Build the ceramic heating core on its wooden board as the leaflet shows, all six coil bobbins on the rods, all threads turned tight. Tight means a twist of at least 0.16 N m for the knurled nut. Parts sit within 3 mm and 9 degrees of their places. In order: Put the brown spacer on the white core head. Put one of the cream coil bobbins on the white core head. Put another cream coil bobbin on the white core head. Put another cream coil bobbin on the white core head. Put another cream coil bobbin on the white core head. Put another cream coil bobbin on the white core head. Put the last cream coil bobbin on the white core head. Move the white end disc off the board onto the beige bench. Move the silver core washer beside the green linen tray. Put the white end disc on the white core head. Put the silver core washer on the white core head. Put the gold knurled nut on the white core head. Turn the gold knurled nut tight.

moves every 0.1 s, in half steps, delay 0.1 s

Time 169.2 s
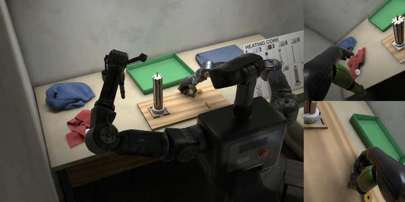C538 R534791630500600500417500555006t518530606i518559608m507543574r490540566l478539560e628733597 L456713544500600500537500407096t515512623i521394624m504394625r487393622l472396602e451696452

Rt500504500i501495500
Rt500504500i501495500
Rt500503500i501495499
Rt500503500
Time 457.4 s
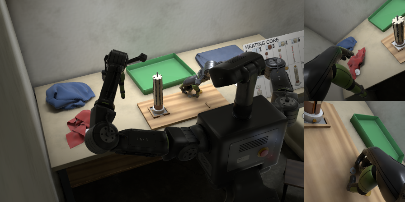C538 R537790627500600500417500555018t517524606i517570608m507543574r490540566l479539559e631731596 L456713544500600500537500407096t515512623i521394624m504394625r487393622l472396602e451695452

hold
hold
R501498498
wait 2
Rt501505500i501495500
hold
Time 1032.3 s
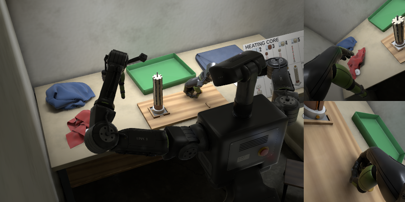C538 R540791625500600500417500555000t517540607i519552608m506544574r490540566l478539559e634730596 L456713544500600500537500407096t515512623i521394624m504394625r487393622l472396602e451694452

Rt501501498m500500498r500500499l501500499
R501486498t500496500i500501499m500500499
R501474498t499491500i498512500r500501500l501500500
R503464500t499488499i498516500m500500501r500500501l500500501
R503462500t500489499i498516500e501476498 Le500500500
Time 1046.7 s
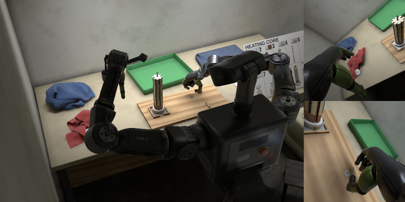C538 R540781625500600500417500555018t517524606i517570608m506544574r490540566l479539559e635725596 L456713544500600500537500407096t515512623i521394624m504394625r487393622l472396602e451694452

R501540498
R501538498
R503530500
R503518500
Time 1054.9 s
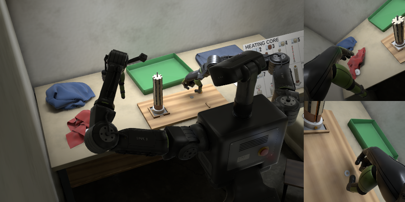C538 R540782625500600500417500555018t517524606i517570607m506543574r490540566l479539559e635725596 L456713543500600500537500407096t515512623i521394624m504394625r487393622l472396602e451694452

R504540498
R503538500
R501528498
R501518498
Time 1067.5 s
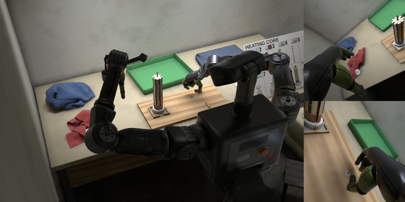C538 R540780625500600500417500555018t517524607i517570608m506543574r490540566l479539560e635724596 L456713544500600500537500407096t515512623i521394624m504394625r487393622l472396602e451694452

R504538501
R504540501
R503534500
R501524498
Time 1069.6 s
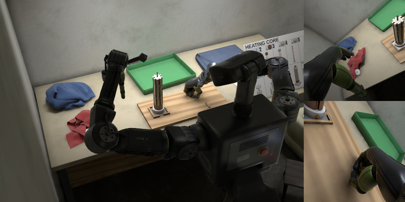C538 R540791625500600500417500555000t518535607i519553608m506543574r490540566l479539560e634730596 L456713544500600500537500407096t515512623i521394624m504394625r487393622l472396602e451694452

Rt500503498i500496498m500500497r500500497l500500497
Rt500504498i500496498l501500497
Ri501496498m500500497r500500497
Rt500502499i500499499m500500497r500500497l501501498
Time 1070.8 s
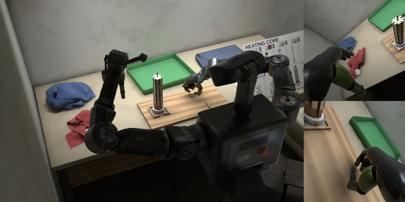C538 R540784625500600500417500555015t517526606i517567607m506543571r490540565l479539558e635727596 L456713543500600500537500407096t515512623i521394624m504394625r487393622l472396602e451694452

R501480498
hold
hold
hold
R503514500
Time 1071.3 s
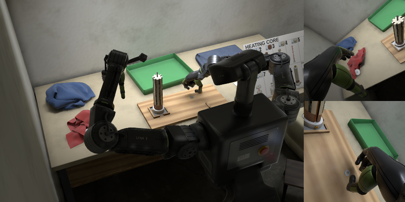C538 R540781625500600500417500555018t517524607i517570607m506544574r490540566l478539560e635724596 L456713544500600500537500407096t515512623i521394624m504394625r487393622l472396602e451694451

R501532498
R501540498
R501538498
R501528498
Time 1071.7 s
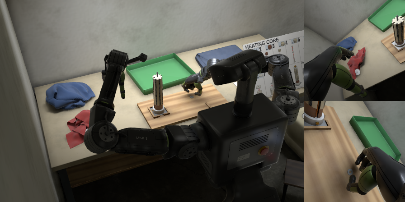C538 R540786625500600500417500555018t517524607i517570607m506544574r490540566l478539560e634727596 L456713544500600500537500407096t515512623i521394624m504394625r487393622l472396602e451694451

R503518500
R503508500
hold
hold
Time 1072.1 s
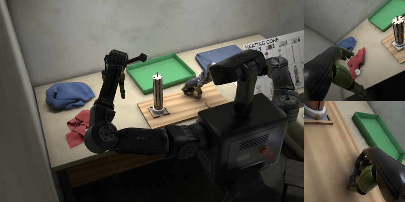C538 R540791625500600500417500555018t517524607i517570607m506544574r490540566l478539560e634730596 L456713544500600500537500407096t515512623i521394624m504394625r487393622l472396602e451694451

hold
Rt500505500i500495501
hold
Ri501495500
Ri501494500
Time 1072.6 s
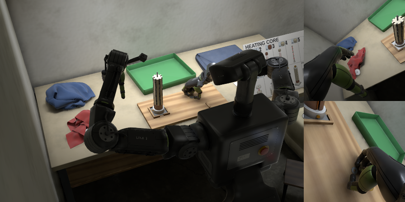C538 R540791625500600500417500555012t517528607i517566608m506544574r490540566l478539560e634730596 L456713544500600500537500407096t515512623i521394624m504394625r487393622l472396602e451694451

Ri501494500
Rt500497500
Rt500496500i500494500
Ri500494500
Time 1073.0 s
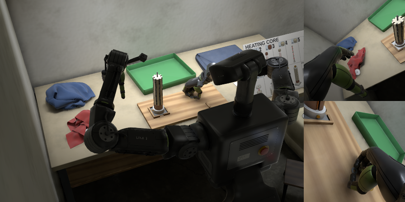C538 R540791625500600500417500555009t517528607i518560608m506544574r490540566l478539560e634730596 L456713544500600500537500407096t515512623i521394624m504394625r487393622l472396602e451694451

Ri501494500
Ri501494500
Rt500501500i500499499
Rt500505499i500497498m500500498r500500498l501500499
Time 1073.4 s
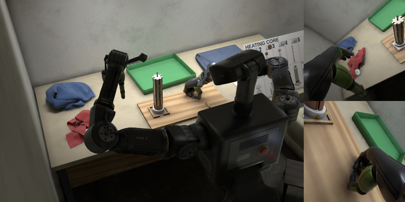C538 R540791625500600500417500555008t517526607i519553608m506544574r490540566l478539560e634730596 L456713544500600500537500407096t515512623i521394624m504394625r487393622l472396602e451694451

Rt501506498i501497497m500500497r500500497l501500497
Ri501497498
Rt500503500i500499501m500500502r500500501l500500501
Rt500504501
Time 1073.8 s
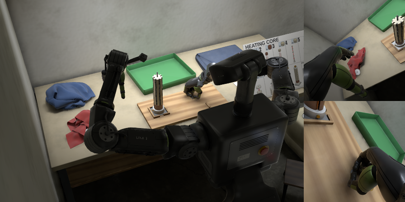C538 R540791625500600500417500555001t518532605i520551606m506544572r490540564l479539557e634730596 L456713544500600500537500407096t515512623i521394624m504394625r487393622l472396602e451694451

hold
Rt500504501
Rt500505500
Rt500505500
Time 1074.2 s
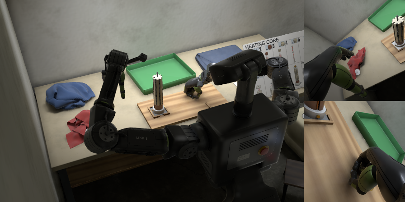C538 R540791625500600500417500555000t518535606i519551608m506544574r490540566l479539559e634730596 L456713544500600500537500407096t515512623i521394624m504394625r487393622l472396602e451694451

Rt500505500
Rt500505500
Rt500500499
R503490500t500498499i500500499
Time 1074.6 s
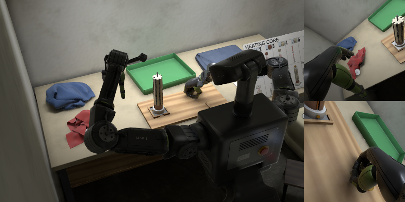C538 R540791625500600500417500555000t517540607i519552608m506544575r490540566l479539559e634730596 L456713544500600500537500407096t515512623i521394624m504394625r487393622l472396602e451694451

R503478500t500492500i499507500
R504468498t499488501i498515500
R502462497t500487501i498517500
R501462498t500490501
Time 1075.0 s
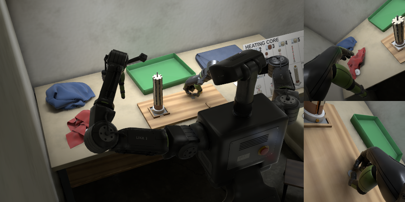C538 R540787625500600500417500555007t517531607i518562608m506544575r490540566l479539559e635728596 L456713544500600500537500407096t515512623i521394624m504394625r487393622l472396602e451694451

R503466500t500495500e497476500
R503472500t500498499e497480500
hold
hold
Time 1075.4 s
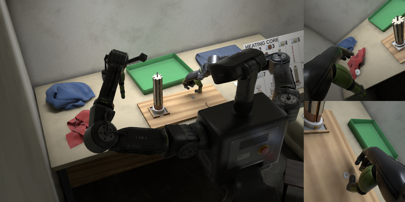C538 R540780625500600500417500555018t517524606i517570608m506544575r490540566l479539559e635724596 L456713544500600500537500407096t515512623i521394624m504394625r487393622l472396602e451693451

hold
hold
R505514496
R508530493
R510540493
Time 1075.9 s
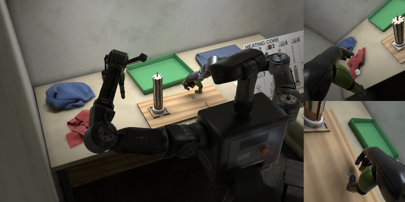C538 R541784625500600500417500555018t517524606i517570608m506544575r490540566l479539559e635726596 L456713543500600500537500407096t515512623i521394624m504394625r487393622l472396602e451693451

R509538494
R507530498
R503516500
R501508498
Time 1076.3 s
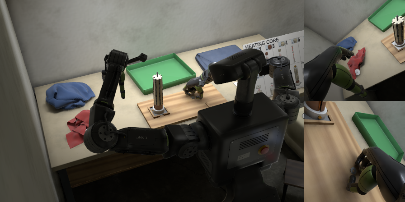C538 R542790624500600500417500555018t517524606i517570608m506544575r490540566l479539559e636729595 L456713544500600500537500407096t515512623i521394624m504394625r487393622l472396602e451693451

hold
hold
R503496500
Rt500505500i500495500
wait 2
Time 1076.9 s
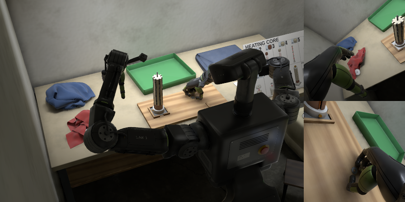C538 R542791624500600500417500555015t517526606i517568608m506544575r490540566l479539559e636729595 L456713544500600500537500407096t515512623i521394624m504394625r487393622l472396602e451693451

Ri500495500
Rt500501500i500495500
Rt500501500i500495500
Rt500503500i500495500
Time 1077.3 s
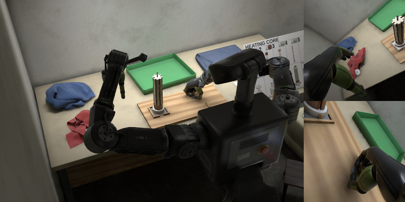C538 R542791624500600500417500555010t517529606i518563608m506544575r490540566l479539559e636729595 L456713544500600500537500407096t515512623i521394624m504394625r487393622l472396602e451693451

Rt500504500i500495500
Rt500504500i500495500
Rt500504500i500495500
Rt500503500i501495500
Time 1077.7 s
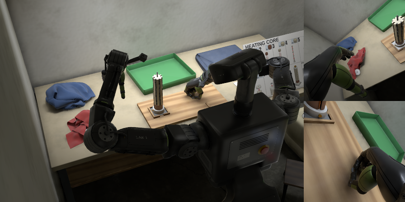C538 R542791624500600500417500555003t517533606i518557608m506544575r490540566l479539559e636729595 L456713544500600500537500407096t515512623i521394624m504394625r487393622l472396602e451693451

Rt500503500i501495500
Rt500501500
Rt500501499i500497498m500500499
Rt501503498i501496497m500500497r500500497l500500497
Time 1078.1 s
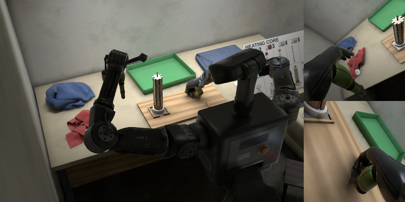C538 R542791624500600500417500555000t517536607i519551608m506544575r490540566l479539559e636729595 L456713544500600500537500407096t515512623i521394624m504394625r487393622l472396602e451693451

Rt501504498
Rm500500497r500500497l501500497
Rt500502500i500499500m500500497r500500497l501501498
Rm500500497l500501498
R501496498t500501500l500500498
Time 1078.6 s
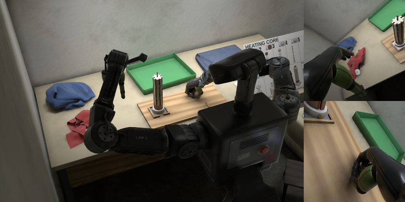C538 R542791624500600500417500555000t518538605i520550607m506544571r490540562l479540556e636729595 L456713544500600500537500407096t515512623i521394624m504394625r487393622l472396602e451693451

R501486498t500498500i499504500m500499500r499500500l500499500
R503472500t499493499i498513501m500499503r500500502l500499503
R504464498t499489500i497519501m500500505l500498503
R504462498t500488502i498516501r500500502
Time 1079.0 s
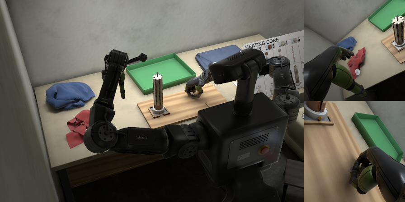C538 R542787624500600500417500555001t517534605i519557608m506543571r490540562l479539556e636727595 L456713544500600500537500407096t515512623i521394624m504394625r487393622l472396602e451693451

R503464500m500500502r500500502l500500502
R503468500t500496501m500500501r500500502e501478498
R501480498r500500502
Rr500500502
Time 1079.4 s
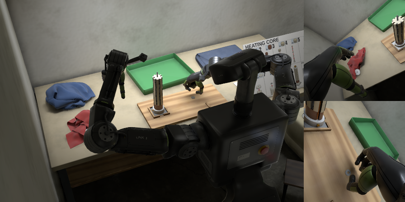C538 R542781624500600500417500555017t517524607i517570608m506543574r490540564l478539559e636724595 L456714544500600500537499407096t515512623i521394624m504394625r487393622l472396602e451694452

Rl501500501
hold
hold
R503498500
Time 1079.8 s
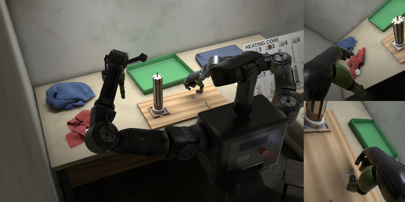C538 R541780624500600500417500555018t517524607i517570608m506544574r490540566l479539560e636724595 L456713544500600500537500407096t515512623i521394624m504394625r487393622l472396602e451694452

R503506500
R503522500
R503536500
R503540500
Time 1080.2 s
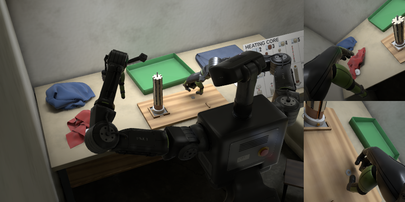C538 R542785624500600500417500555018t517524607i517570608m506544574r490540566l479539560e636726595 L456713543500600500537500407096t515512623i521394624m504394625r487393622l472396602e451694452

R503536500
R502524497
R502512497
R501504498
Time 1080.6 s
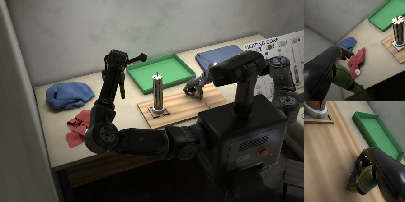C538 R542791624500600500417500555018t517524607i517570608m506544574r490540566l479539560e636729595 L456713544500600500537500407096t515512623i521394624m504394625r487393622l472396602e451694452

hold
R503498500
hold
Rt501505500i501495500
hold
Ri500494500
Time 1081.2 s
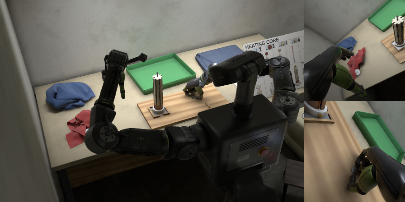C538 R542791624500600500417500555017t517525607i517569608m506544574r490540566l479539560e636729595 L456713544500600500537500407096t515512623i521394624m504394625r487393622l472396602e451694452

Ri500495500
Rt500501500i500495500
Rt499497500i501494500
Ri501494500
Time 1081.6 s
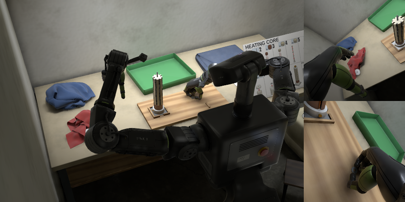C538 R542791624500600500417500555009t518529607i518562608m507544574r490540566l479539560e636729595 L456713544500600500537500407096t515512623i521394624m504394625r487393622l472396602e451694452

Ri501494500
Ri501494500
Ri500494499
Rt500503499i500498499l500500499
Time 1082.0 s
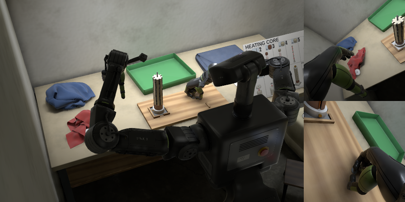C538 R542791624500600500417500555008t517526607i519554608m507544574r490540566l479539560e636729595 L456713544500600500537500407096t515512623i521394624m504394625r487393622l472396602e451694452

Rt501506498i501497498m500500497r500500497l500500498
Rt500505500i500499500m499500500r500501500l500501500
Rt500505500m500500501l500500501
Rt500504501m500500502l500500501
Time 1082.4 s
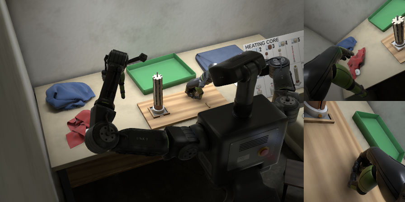C538 R542791624500600500417500555001t517531606i520551607m506544573r490540565l479539559e636729595 L456713544500600500537500407096t515512623i521394624m504394625r487393622l472396602e451694452

Rt500505500
Rt500505500
Rt500505500
Rt500505500
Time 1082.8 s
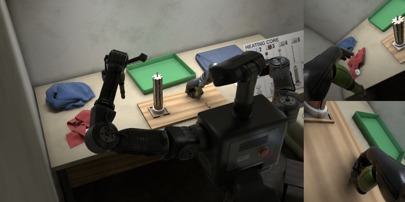C538 R542791624500600500417500555000t517537607i519551608m506543574r490541566l479539560e636729595 L456713544500600500537500407096t515512623i521394624m504394625r487393622l472396602e451694452

Rt500505500
Rt500500499i500499499
R501492498t500498499i500500499
R501480498t500492500i499507500
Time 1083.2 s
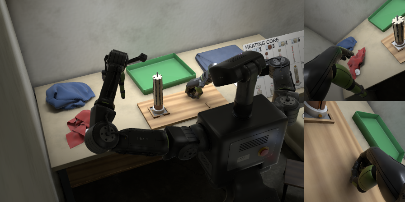C538 R542791624500600500417500555000t517539607i519552608m506544574r490541566l479539560e636729595 L456713544500600500537500407096t515512623i521394624m504394625r487393622l472396602e451694452

R503468500t500488500i498515500
R504462498t500487501i498517500
R503460500t500490501
R503464500t500495500e501474498
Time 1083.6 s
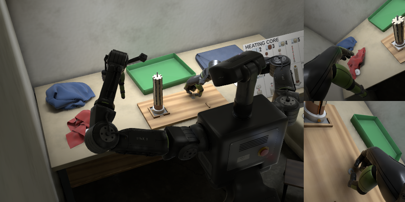C538 R542785624500600500417500555014t517527607i517567608m506544574r490541566l479539560e636726595 L456713544500600500537500407096t515512623i521394624m504394625r487393622l472396602e451694452

R503474500e501480498
hold
hold
hold
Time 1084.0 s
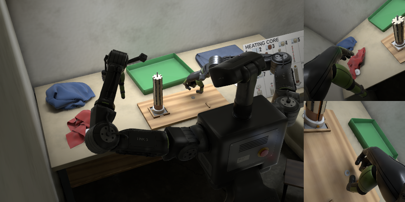C538 R542780624500600500417500555018t517524607i517570608m506544574r490541566l479539560e637724595 L456713543500600500537500407096t515512623i521394624m504394625r487393622l472396602e452694452

R501516498
R501532498
R503540500
R503538500
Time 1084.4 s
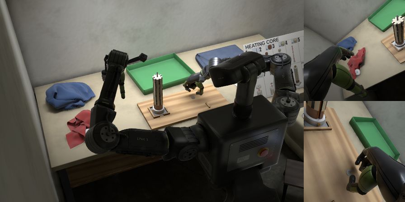C538 R542785624500600500417500555018t517524607i517570608m506544574r490541566l479539560e636726595 L456713543500600500537500407096t515512623i521394624m504394625r487393622l472396602e452694452

R503530500
R503518500
R501508498
R501500498
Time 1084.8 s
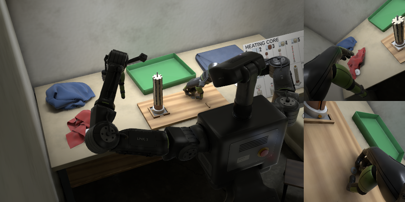C538 R542791624500600500417500555018t517524607i517570608m506544574r490541566l479539560e636729595 L456713544500600500537500407096t515512623i521394624m504394625r487393622l472396602e452694452

hold
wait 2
Rt500505500i500495500
hold
hold
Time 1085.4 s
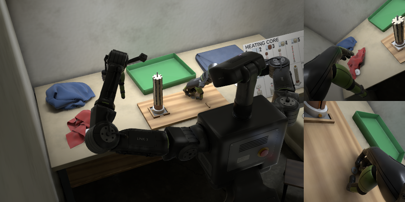C538 R542791624500600500417500555015t517526607i517568608m506544574r490541566l479539560e636729595 L456713544500600500537500407096t515512623i521394624m504394625r487393622l472396602e452694452

Ri500495500
Rt500501500i500495500
Rt500502500i500495500
Rt500503500i500495500
